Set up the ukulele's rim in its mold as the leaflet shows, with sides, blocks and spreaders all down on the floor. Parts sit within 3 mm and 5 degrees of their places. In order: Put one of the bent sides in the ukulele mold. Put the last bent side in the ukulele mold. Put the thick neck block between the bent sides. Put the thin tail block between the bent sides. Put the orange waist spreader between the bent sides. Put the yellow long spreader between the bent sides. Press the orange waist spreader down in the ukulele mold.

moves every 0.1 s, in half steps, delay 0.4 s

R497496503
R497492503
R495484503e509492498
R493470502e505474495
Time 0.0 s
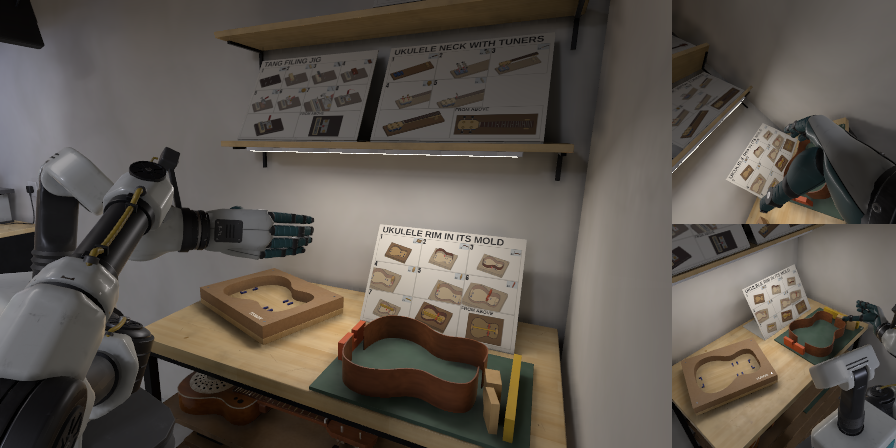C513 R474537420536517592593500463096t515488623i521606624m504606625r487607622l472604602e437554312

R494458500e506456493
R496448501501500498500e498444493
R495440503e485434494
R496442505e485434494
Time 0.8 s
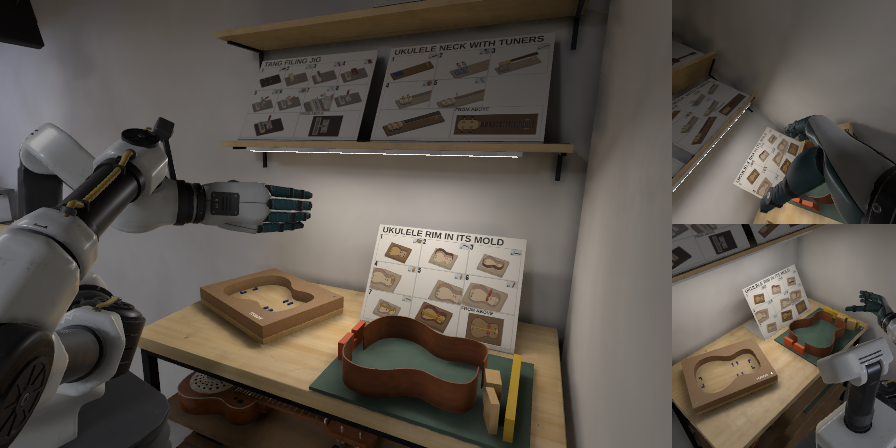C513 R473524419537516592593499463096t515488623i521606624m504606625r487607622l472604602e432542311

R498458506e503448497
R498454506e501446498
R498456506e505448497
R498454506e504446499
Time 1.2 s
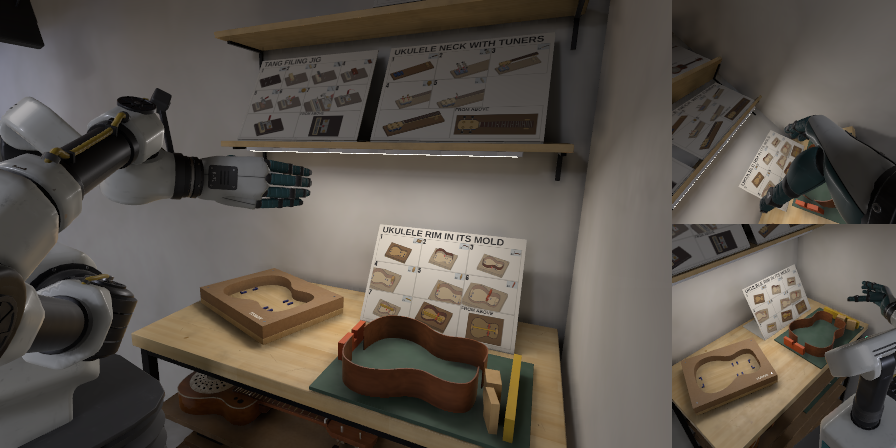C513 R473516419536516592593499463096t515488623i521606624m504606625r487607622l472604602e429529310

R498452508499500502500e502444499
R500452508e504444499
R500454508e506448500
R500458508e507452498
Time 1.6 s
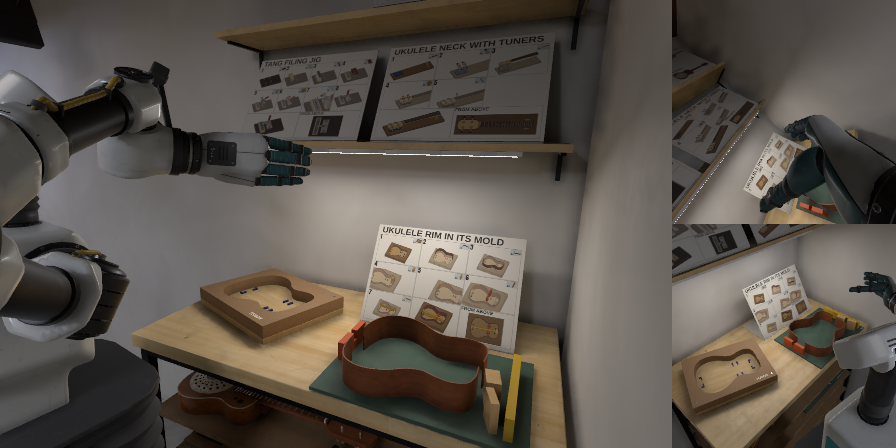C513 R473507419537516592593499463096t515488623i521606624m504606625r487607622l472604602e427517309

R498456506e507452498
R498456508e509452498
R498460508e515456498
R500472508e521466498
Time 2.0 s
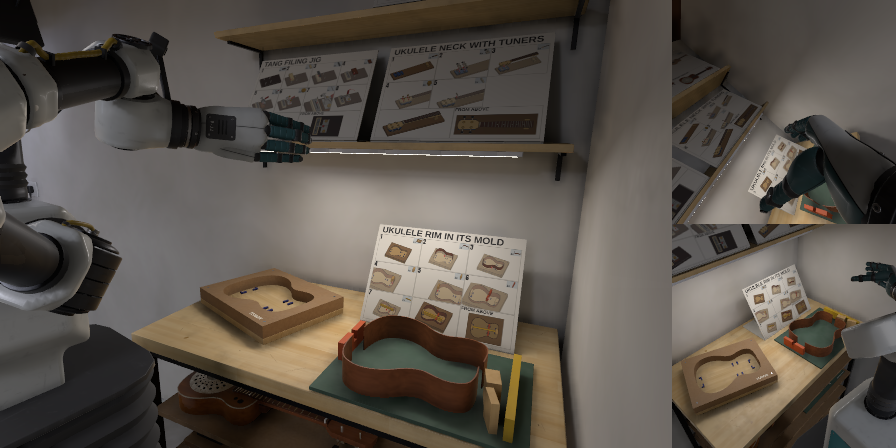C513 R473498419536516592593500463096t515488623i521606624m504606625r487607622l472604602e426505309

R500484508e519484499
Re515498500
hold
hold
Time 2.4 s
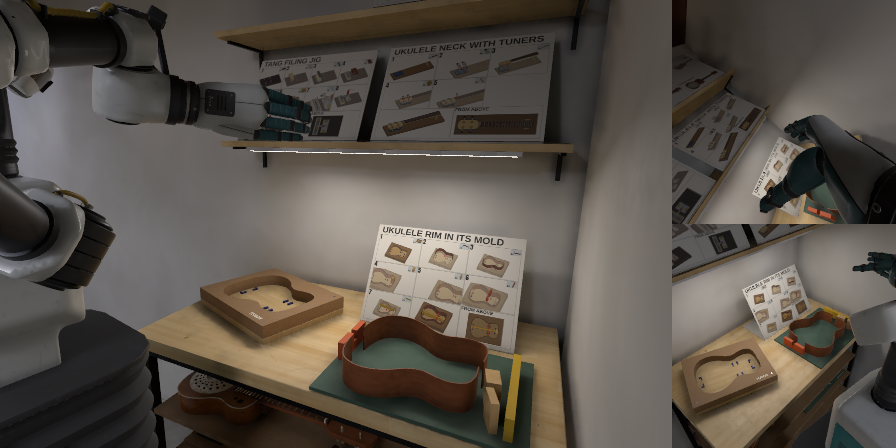C513 R474490419536516592593500463096t515488623i521606624m504606625r487607622l472604602e425494309

hold
B501497505
B504488519
B509478537
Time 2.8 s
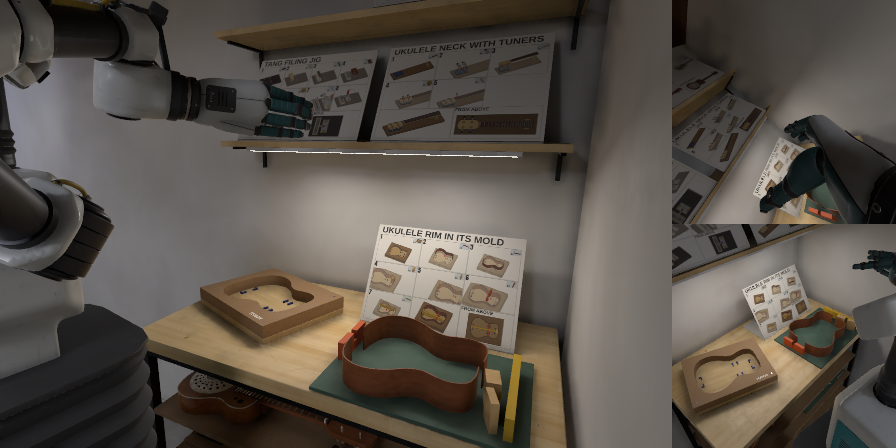C513 R474490420536516592593500463096t515488623i521606624m504606625r487607622l472604602e426491309

B512471548
B512470548
B509476538
B505487521
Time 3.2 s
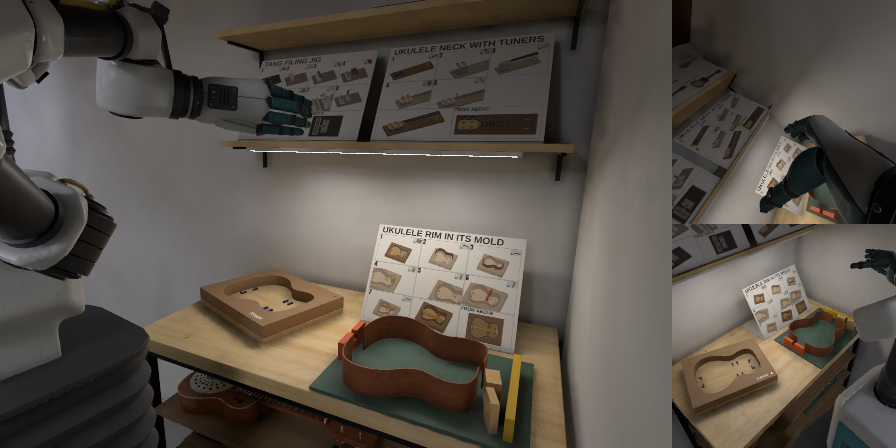C513 R474489423533516593594499467096t515488623i521606624m504606625r487607622l472604602e430491310

hold
hold
hold
hold
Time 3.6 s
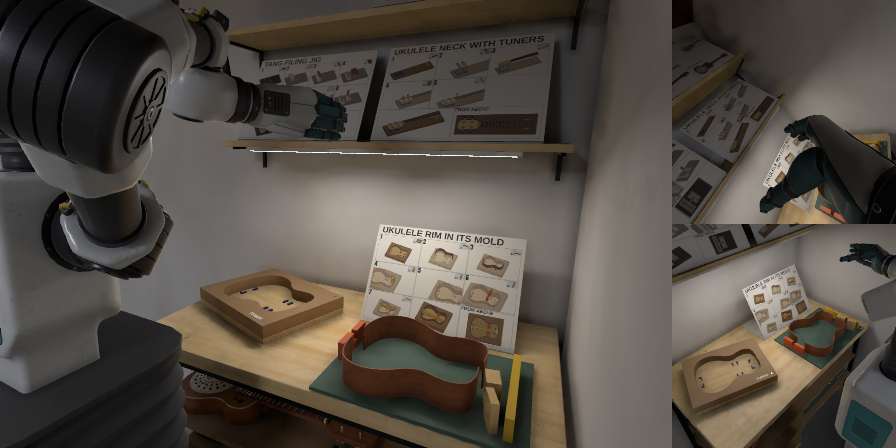C513 R488491433521516596598501479096t515488623i521606624m504606625r487607622l472604602e455491316

hold
hold
hold
hold
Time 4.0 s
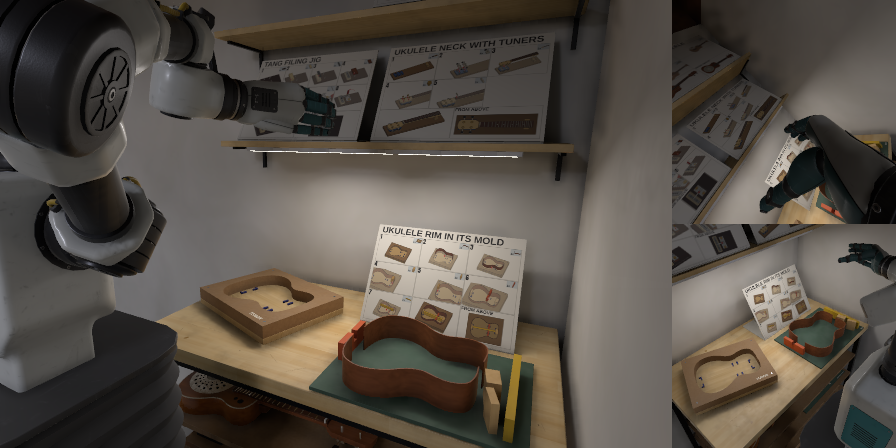C513 R482489433521516596598499479096t515488623i521606624m504606625r487607622l472604602e453489316

hold
hold
hold
R500500508499498502500
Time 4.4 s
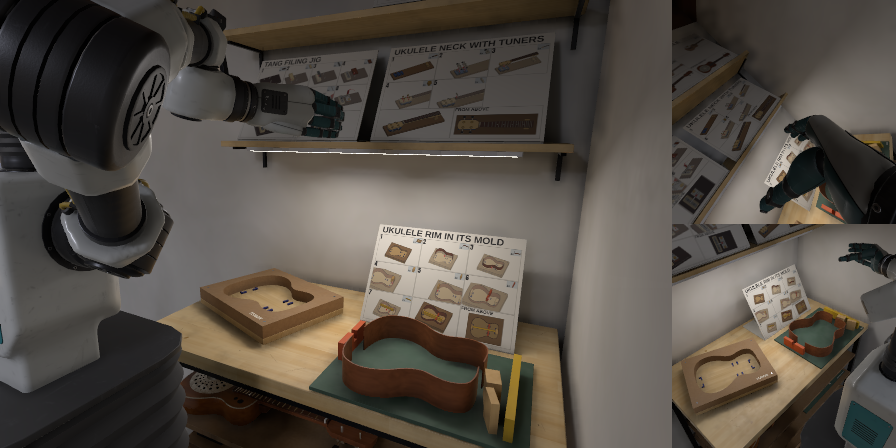C513 R486490433521516597598500479096t515488623i521606624m504606625r487607622l472604602e456491317

R494506513502496507500
R485512523504492516500
R476522535507488527500
R467530545510482538500
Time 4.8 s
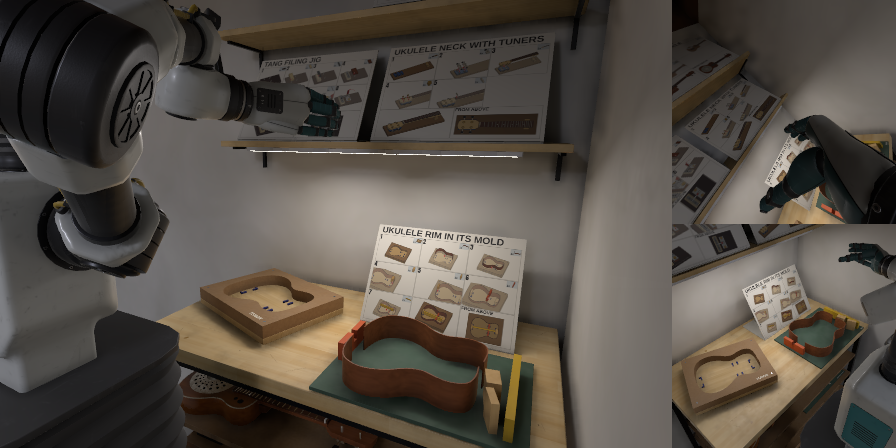C513 R484489433521516596598500479096t515488623i521606624m504606625r487607622l472604602e455491317

R457536551513478551500
R450542555514474564500
R443544557515474575500
R435544557516474585500
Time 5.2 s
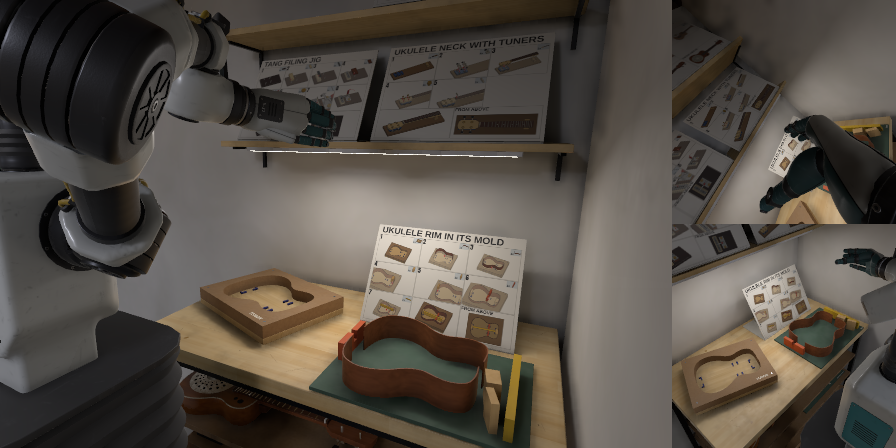C513 R482493437513515598598514485096t515488623i521606624m504606625r487607622l472604602e457490318

R427540557515476599500
R421532553513480611500
R422522549510484623500
R428512545505486636500
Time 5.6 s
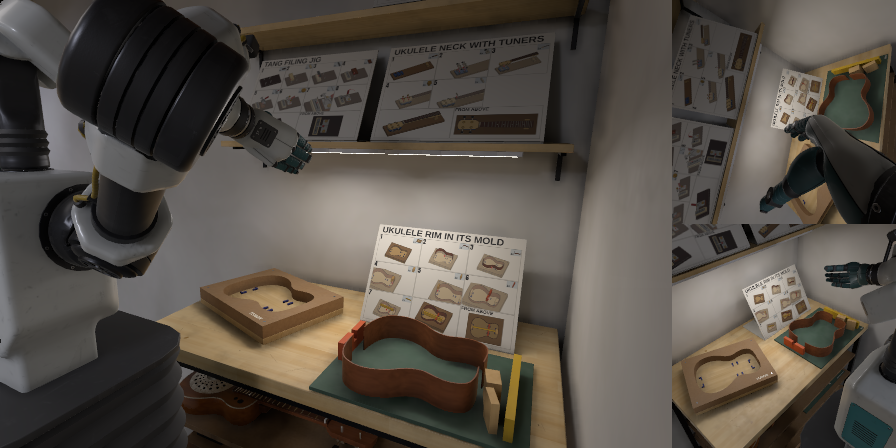C513 R471502447491505599582556505096t515488623i521606624m504606625r487607622l472604602e468491323

R440504540500490645500
R457496538494496654500
R474490536486500658500
R496488538479504662500
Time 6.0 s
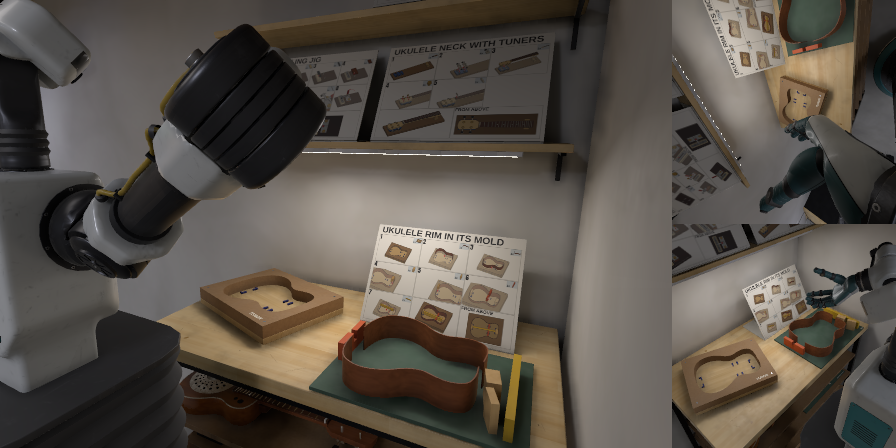C513 R456507456483484597518597519096t515488623i521606624m504606625r487607622l472604602e481495332

R516492540473506667500
R538502542467508669500
R558516545463510668500
R575536545459512667500
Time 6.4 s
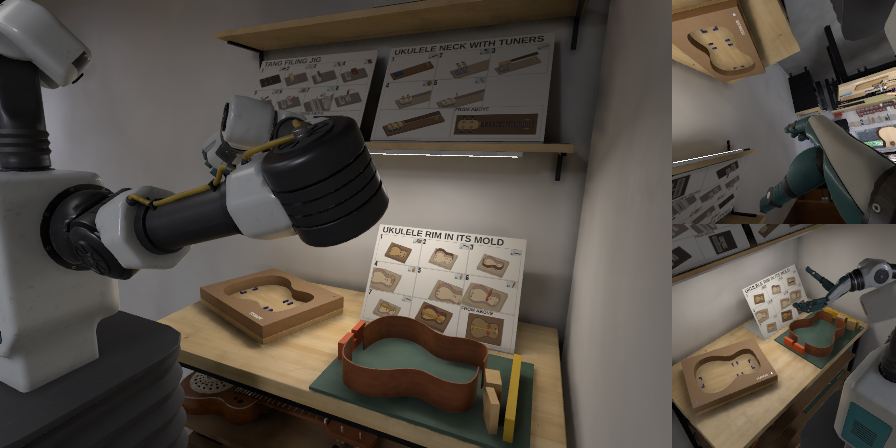C513 R450507463503481598424563514096t515488623i521606624m504606625r487607622l472604602e496510343

R584558543458514663500
R587578540457514658500
R584600535456516654500
R578618527456518648500
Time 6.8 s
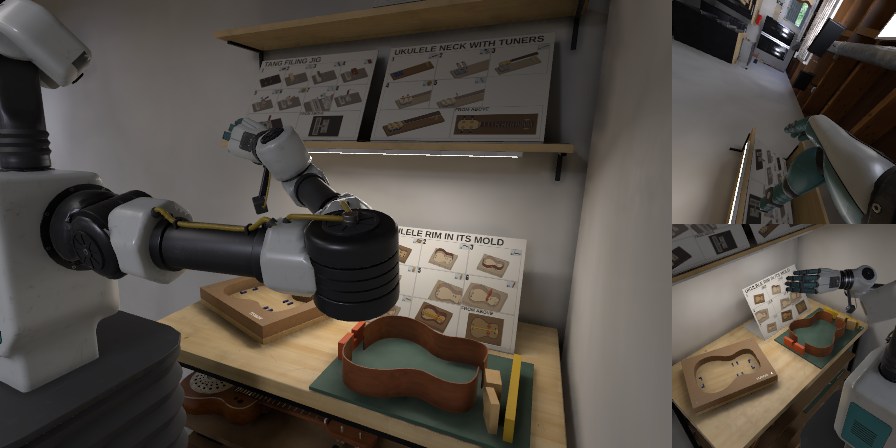C513 R460510470512518598411458518096t515488623i521606624m504606625r487607622l472604602e503532351

R567632520458518640500e456592486
R555640511460520632500e453584483
R540646505463520622500e451576481
R526636497464520608500e454560479
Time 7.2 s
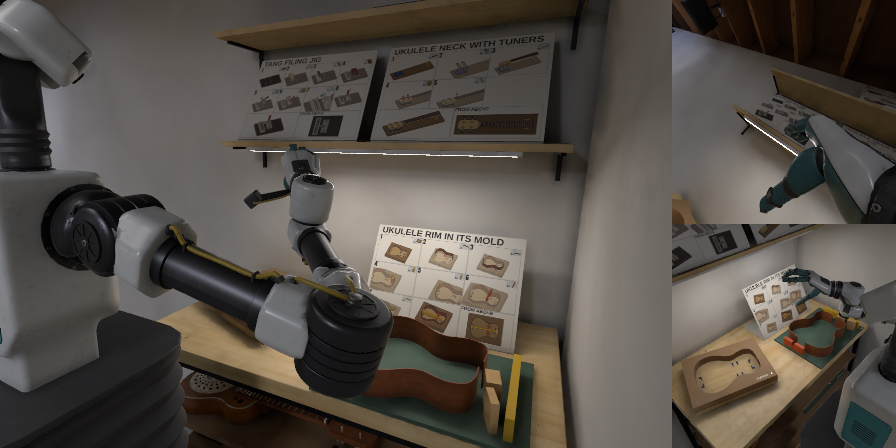C513 R476529477483545587496411545096t515488623i521606624m504606625r487607622l472604602e500555352

R513632491468518597500
R504622486470518587500
R496606484474516574500
R492588483477514562500
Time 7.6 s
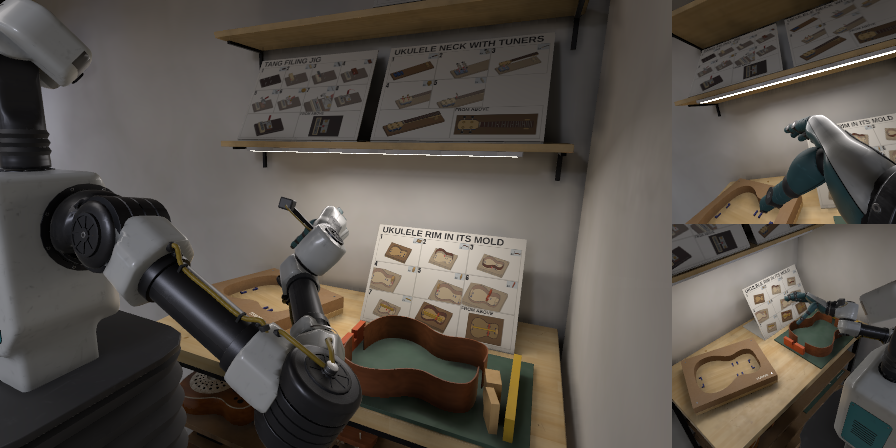C513 R486557477453538580568457560096t515488623i521606624m504606625r487607622l472604602e491573349

R490570485481510549500
R491550489487506534500
R493532494492504521500
R496514499495502509500
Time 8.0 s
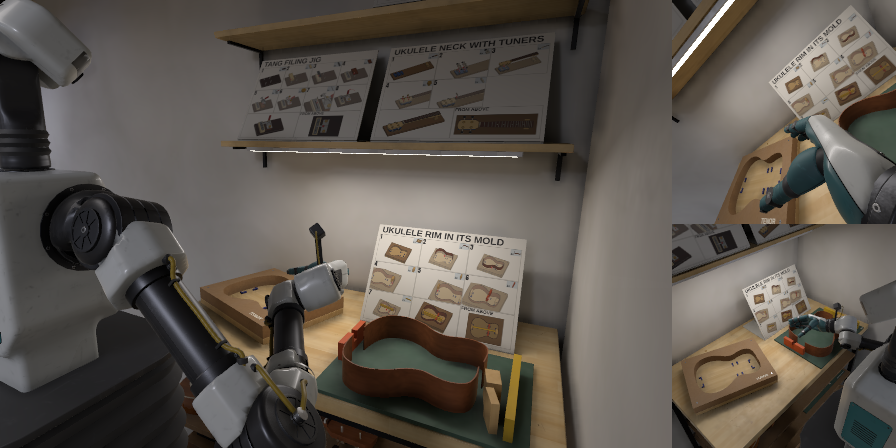C513 R486580474445522580583514553096t515488623i521606624m504606625r487607622l472604602e481584345

hold
hold
hold
R497498503
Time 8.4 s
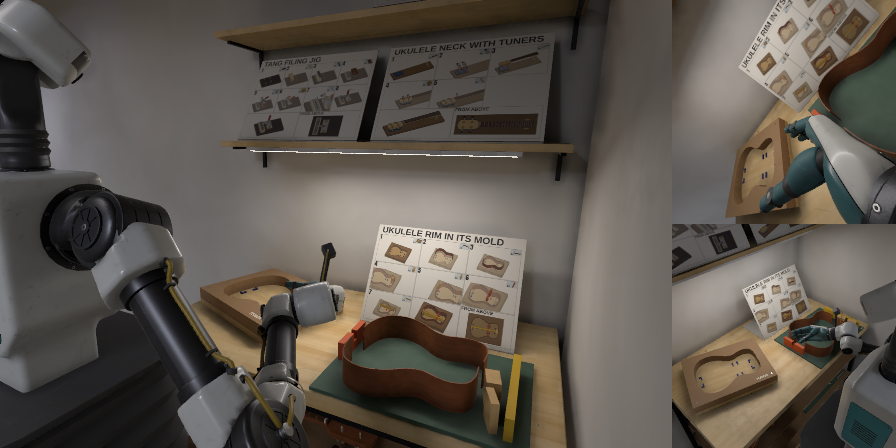C513 R485589471444516581580536548096t515488623i521606624m504606625r487607622l472604602e476586342

hold
hold
Ri501500500r500487501l500497502
Ri502500500m501500500r500460494l502476507
Ri502500500m502500500r502439468l506444494
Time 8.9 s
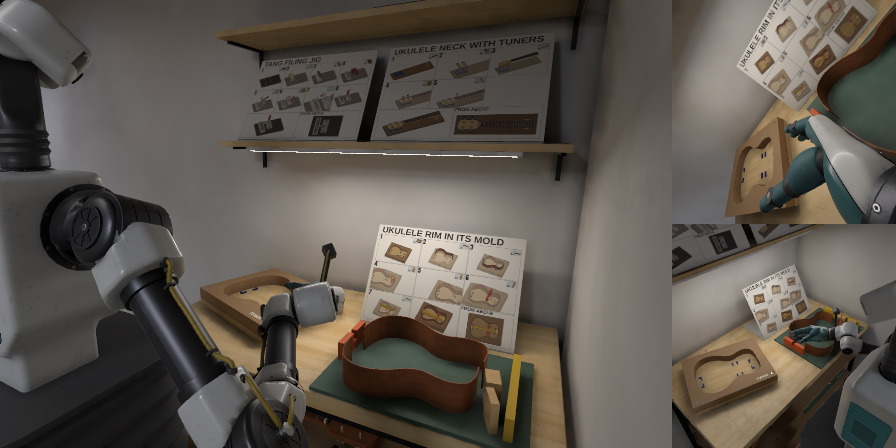C513 R485589472444517581580537547096t515488623i521606624m504606625r487607622l472604602e476586342

Rm502500500r503450451l507439465
Rr502476453l504463454
Rr501496475l501491465
Rr500500491l500500488
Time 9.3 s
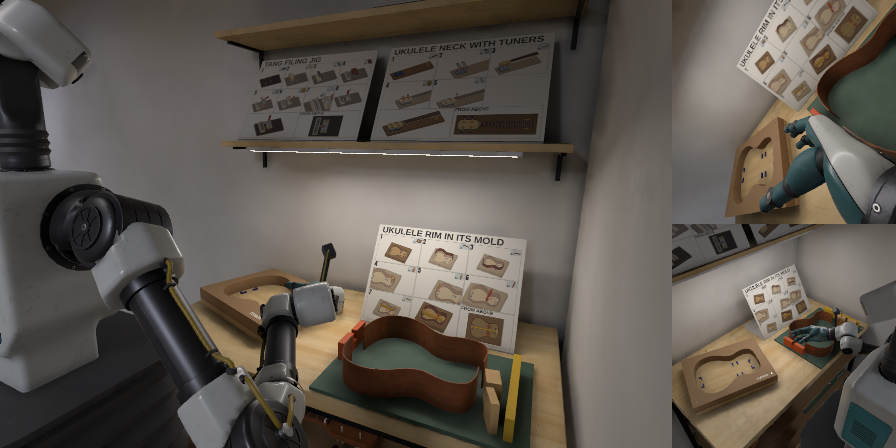C513 R485589472444517581580537547096t515488623i522605624m505606625r487577620l473588608e476586342

Rt500502501i501497501m500498500l501501495
R509500505497502495500t500512501i501485501m500488500r500500499
R525504507495504488500t500511501
R545508510491506479500t500513501i500489500m500488500
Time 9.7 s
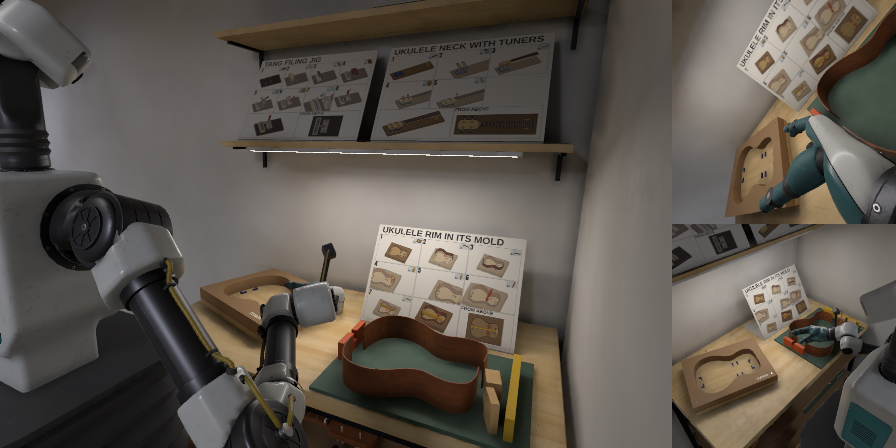C513 R485589472444517581580537547096t515488623i523606624m506606625r490540568l478538563e476586342

R560510514489508470500t500512500i500490500m500488500
R574510516486510467500t500512500i500488500m500488500
R579510515484512467500t500511500i500489500m500488500
R583510514480512466500t500511500i500488500m500488500
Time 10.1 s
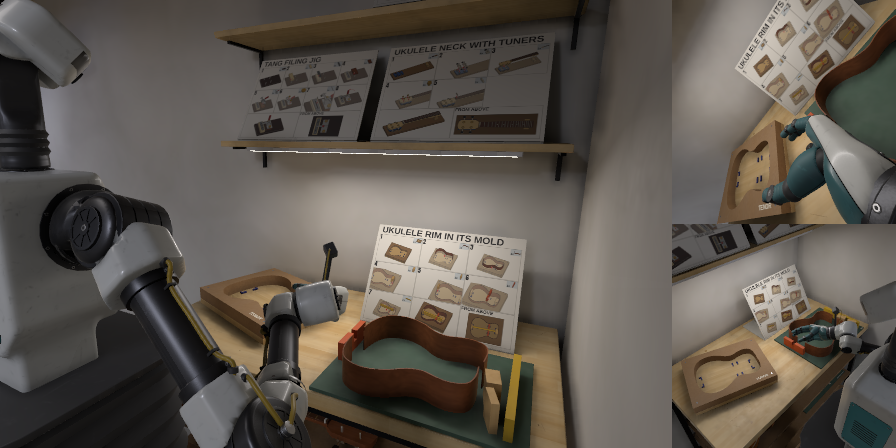C513 R489590472446521582583534545080t515499624i524591626m506595625r490540566l479539560e477586343

R583512514478510467500t500510500i500489500m500488500
R588512513477508469500t500509500i500494500m500493500
R590512512475508470500t500504500i500496500m500495500
R592510511472506472500t500503500m500497500
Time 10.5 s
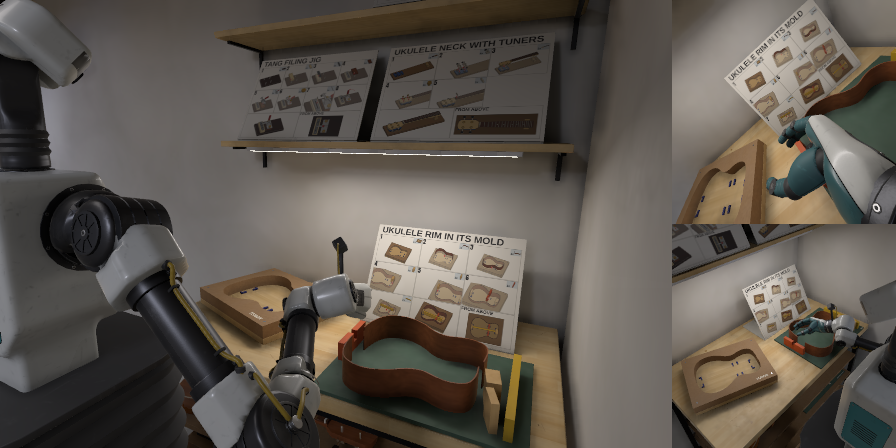C513 R504593474459540582591518537052t515513625i524578626m506581625r490540566l479539560e479588349

R591510510469504475500i500498500m500499500
R592510511467502477500t500507499i499496499m500496499r500500499l500500499
R591508510466498480500t500502500i499500500m500499500r500501500l500500499
R588508511465494484500t500501500i500501500r500500501l501500500
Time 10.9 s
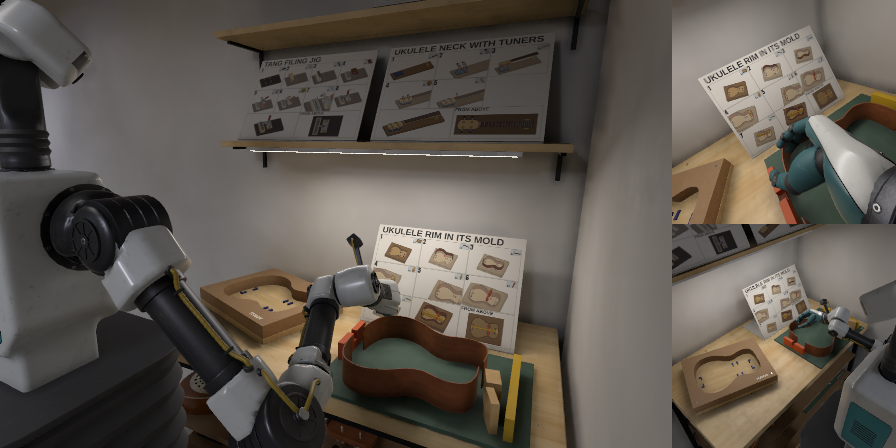C513 R523597476473560575595504530033t515522625i524569626m506571625r490540566l479539560e480592360

R584506510464490488500r500500501l500500501
R570514511467488491500
R554524508472488495500
R532536505482492497500
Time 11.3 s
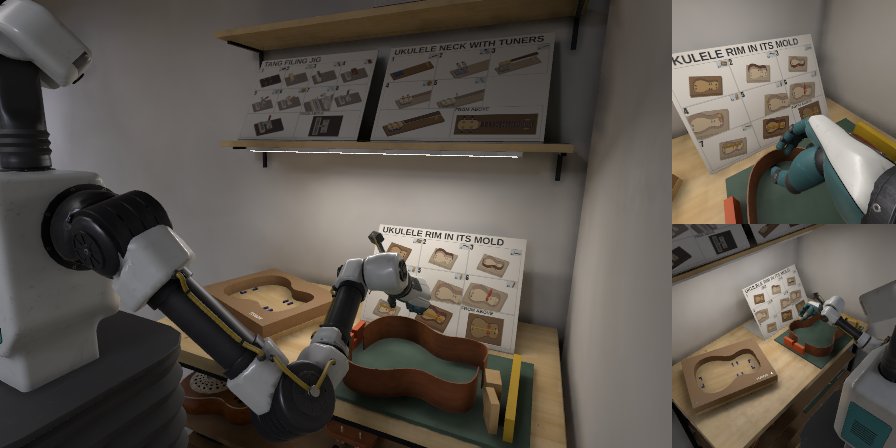C513 R542600478483579559595497531027t515526624i523567625m506568625r490540566l479539559e483593376

R512536501
R499524498
hold
R496498499
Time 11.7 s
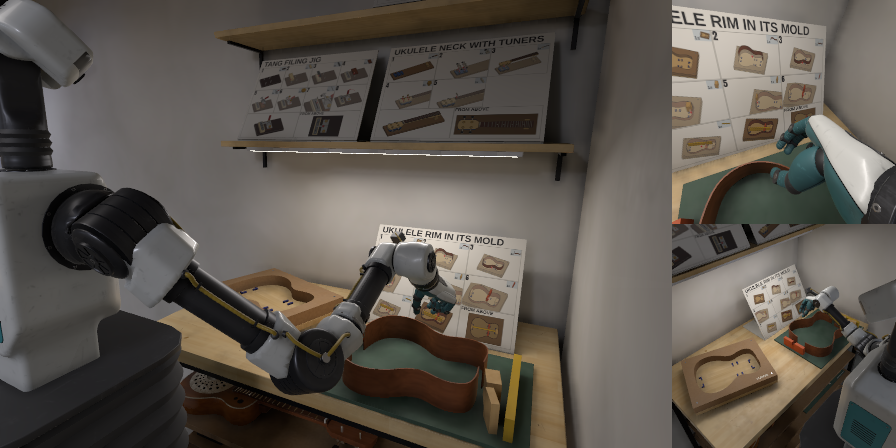C513 R556605479482590540592501539028t515525624i524568626m506568625r490540566l478539560e487589394

hold
hold
hold
hold
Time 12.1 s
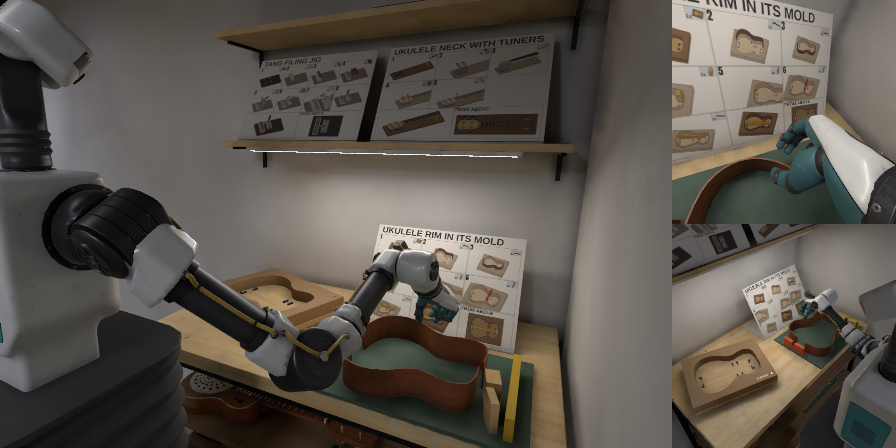C513 R557610479483591538592501540028t515525624i524568626m506568625r490540566l478539560e486589396

hold
hold
R497494497
R497492497
R496492499
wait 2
R496496499
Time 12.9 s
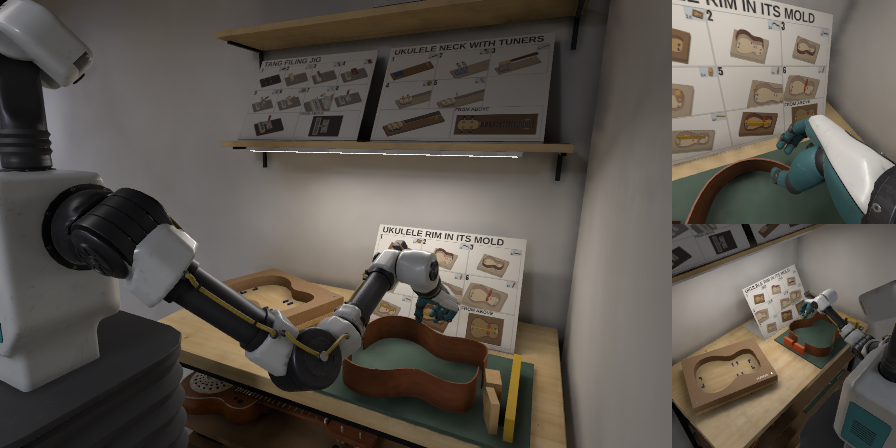C513 R557610479483591538592501540028t515525624i524568626m506568625r490540566l478539560e486589396

R496498499t500505500i500495500m500495500
R499514498501500498500
R501532498503498497500t500505500i500494500m500495500
R501540498t500505500i500494500m500495500
R498532499t500504500i500494500m500495500
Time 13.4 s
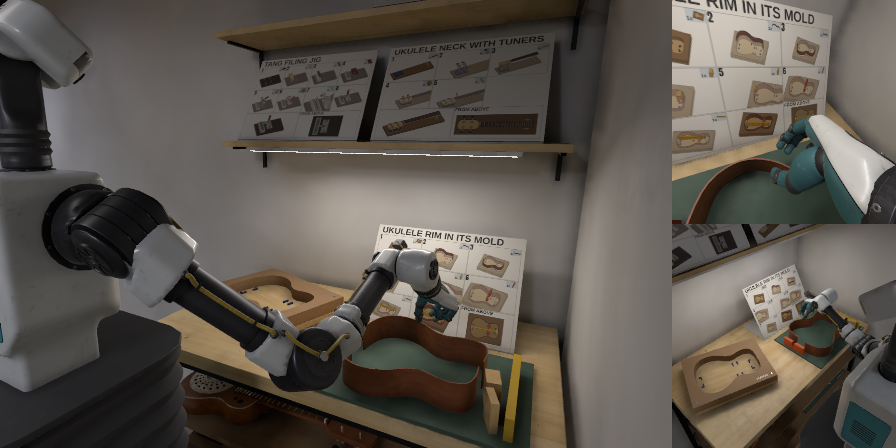C513 R556610479483591538592501540028t515525624i524568626m506568625r490540566l478539560e486589396

R498516499t500505500i500494500m500495500
R498504499t500505500i500494500m500495500
Rt500505500i500494500m500495500
Rt500505500i500494500m500495500
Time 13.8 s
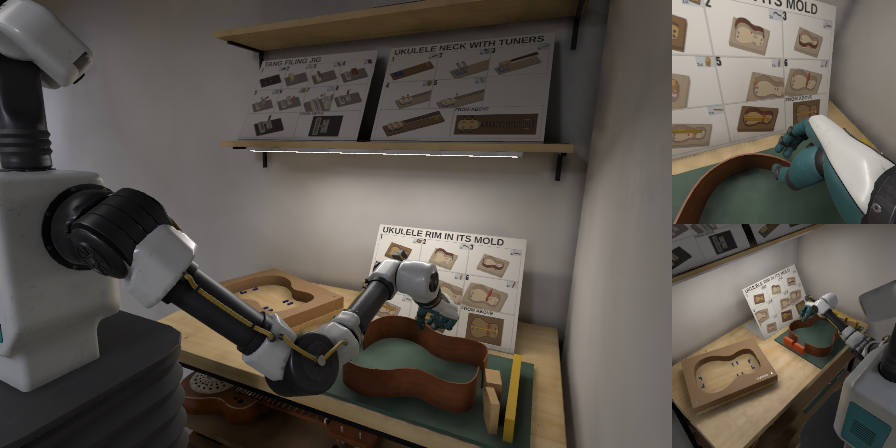C513 R557616479483590539591499541014t515532625i524560626m506561626r490540566l478539560e484590395

Rt500505500m500495500
Rt500501500m500499500
R496496499t500506498i498495498m500498498r500500498l501500499
Rt500508497i498495498m500497498r500500497l501500497
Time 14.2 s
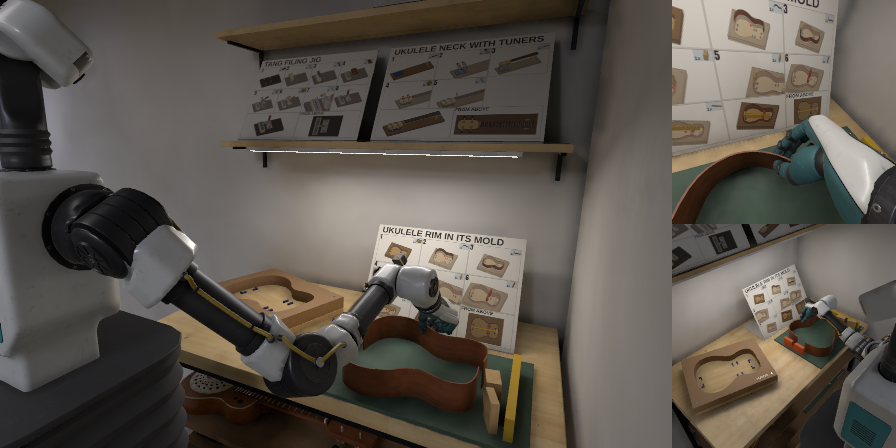C513 R557618479484590539591499541002t515538625i524554626m506555626r490540566l478539560e484591396

hold
Rt501510497i499494498m500496499r500500497l501500497
Rt501509497r500500497l501500497
Rr500500497
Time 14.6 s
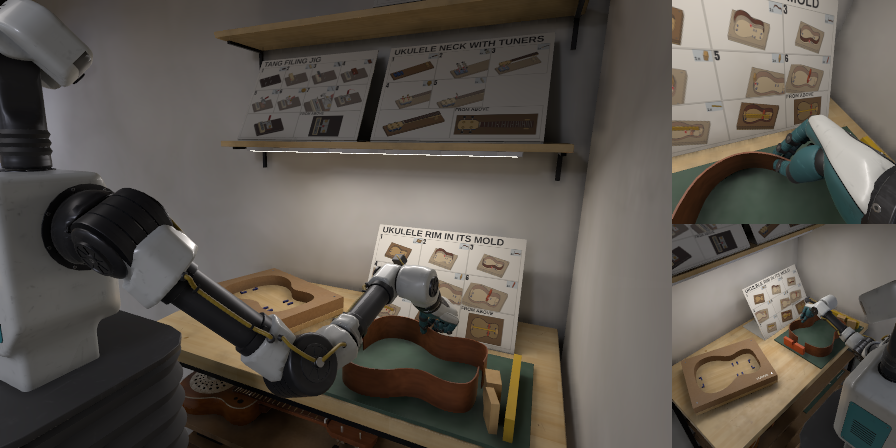C513 R557618479484590539591499541000t515538625i524552626m506553625r490540566l479539560e484591396

hold
R498484499r500501497l500501498
R498460499
R498432499
R496414499r499501499l500501499
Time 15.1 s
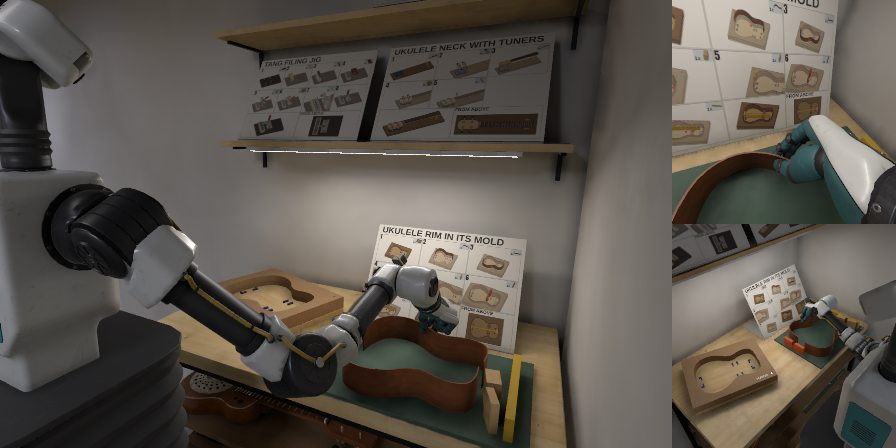C513 R557618479484590539591499541000t515539625i525551626m506552626r490540561l479539555e484591396

R493402502500502500500
R490396508500504500500
R478408521500508500500
R456436542498516499500
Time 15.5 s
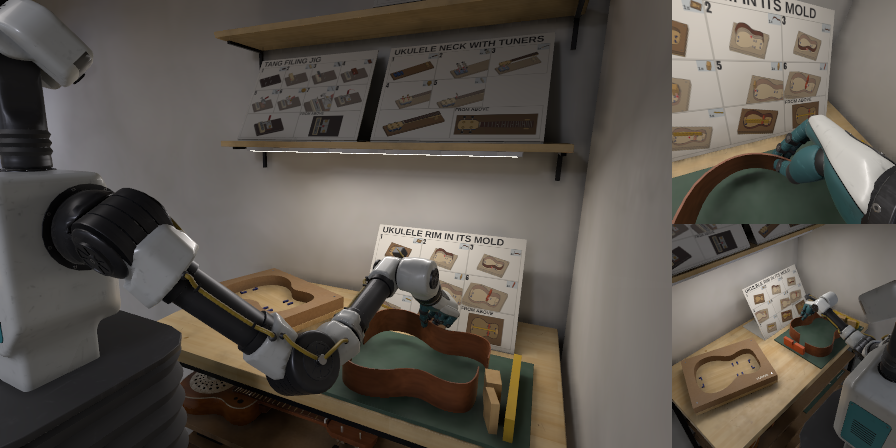C513 R557612479484590540591499540000t515539625i524551626m506553626r490541559l479540553e485590395

R445466551500520500500
R452484547500518500500
R469492529500512500500
R484496512
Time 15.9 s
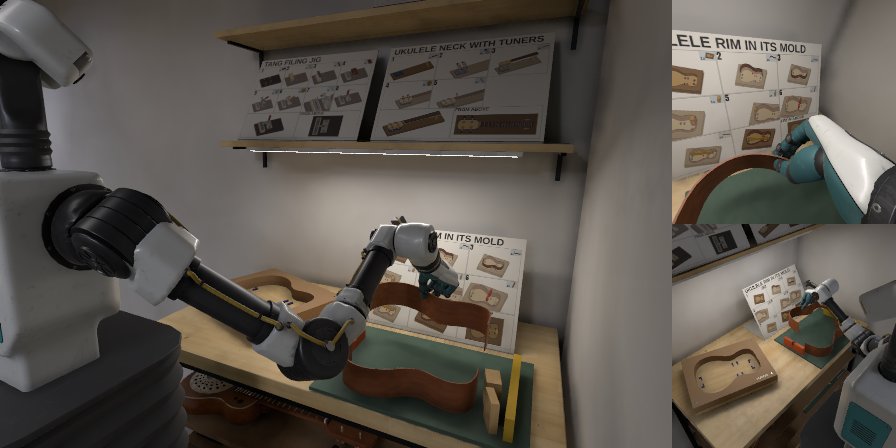C513 R556593480485590540593499538000t515539625i524551626m506553626r490541558l479541553e488585399

hold
Rt502510497r500501499
hold
hold
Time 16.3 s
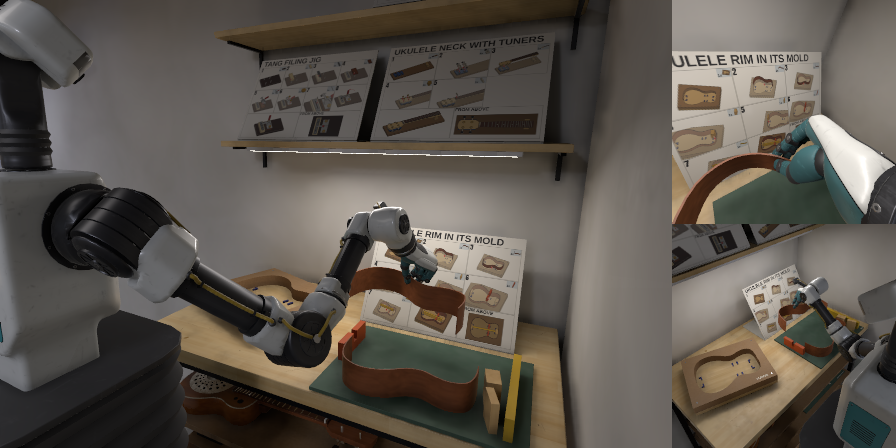C513 R547589490490590541596499526000t515539625i524551626m506553626r490541558l479541553e481588412

hold
hold
R496496501
hold
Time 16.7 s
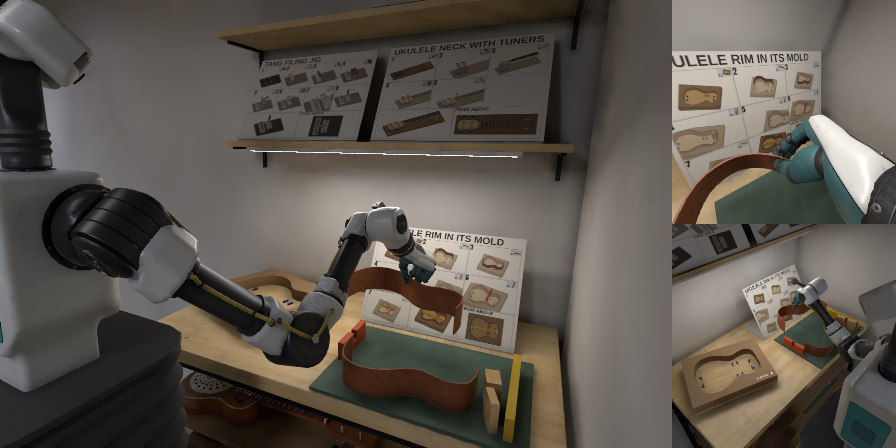C513 R547589490490590542597499526000t515539625i524551626m506553626r490542558l479541552e480588412

hold
hold
B500503504
B501513517
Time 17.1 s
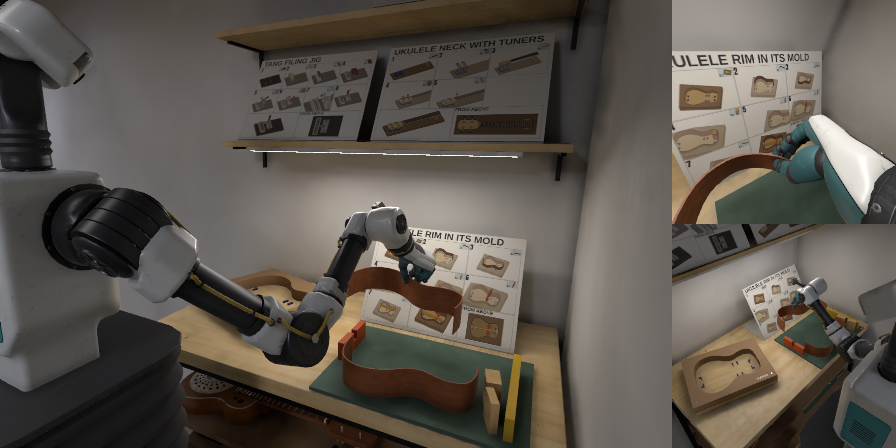C513 R547589490490590541597499526000t515539625i524551626m506553626r490542558l479541552e480588412

B503528534
B503541550
B503550560
B503551561
Rt503510497i499496498m499495497 B504545555
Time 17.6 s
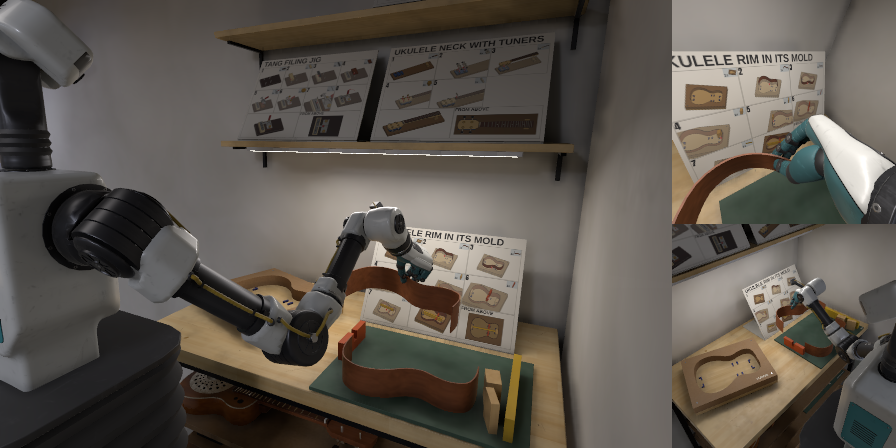C513 R544590494489590542596499528000t515539625i524551626m506553626r490542558l479541552e478588416

B503533541
B501518523
hold
R512500493
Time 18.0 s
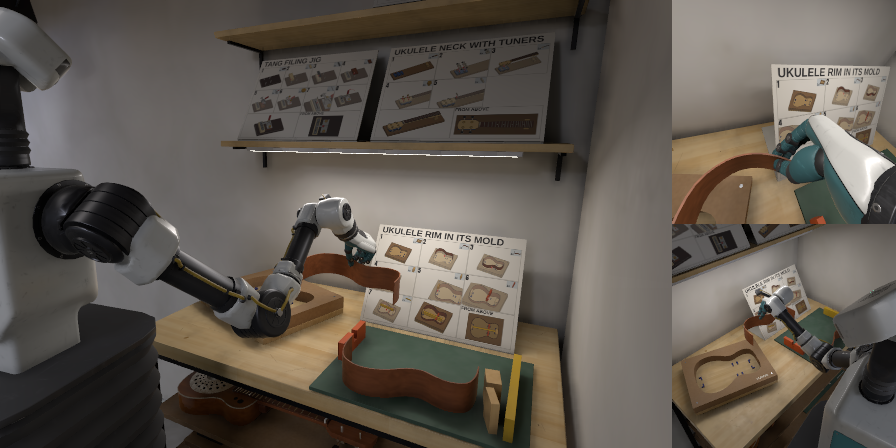C513 R507589529483591539590499543000t515539625i524551626m506553626r490542558l479541552e457588441

hold
Rm500497498
hold
hold
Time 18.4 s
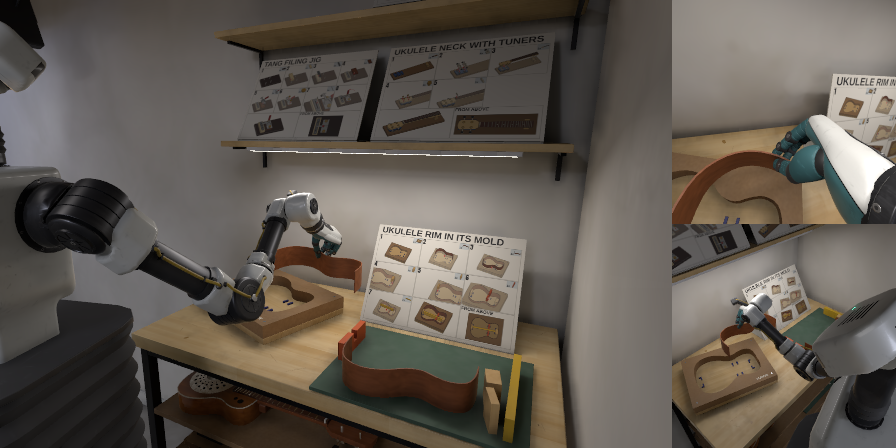C513 R489589543480591537587499550000t516539625i525552626m506552625r490542558l479541552e447588450

hold
hold
hold
hold
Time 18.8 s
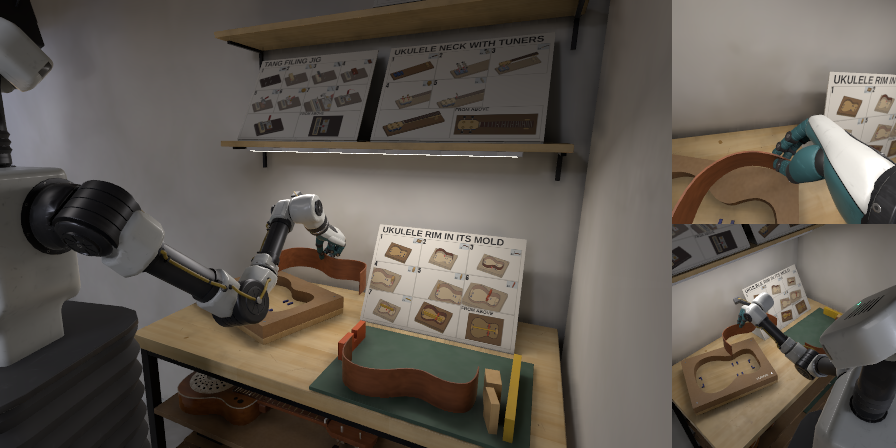C513 R491589542479590537587499550000t516539625i525552626m506553625r490542558l479541552e446588451

R494496500
R479494509500506500500
R459494520500512500500
R439496533500518500500
